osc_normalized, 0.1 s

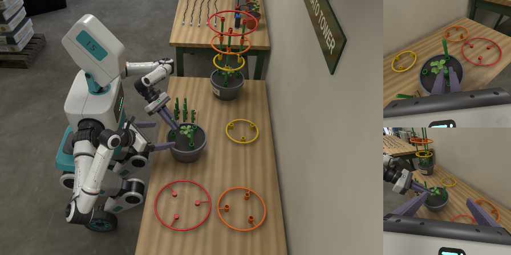R 369 -228 344, 65 56 -52, 63 -78 -5, 128. L 409 -45 198, 60 -41 -69, -57 -82 0, 13. Base. Camera 507 -1112 1333, -1 68 -73, 100 1 -1

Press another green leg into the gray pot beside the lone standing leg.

[0.000, 0.000, 0.000, 0.000, 0.000, 0.000, -1.00, 0.002, 0.000, -0.018, 0.000, 0.004, 0.001, 1.00, 0.000, 0.000, 0.000]
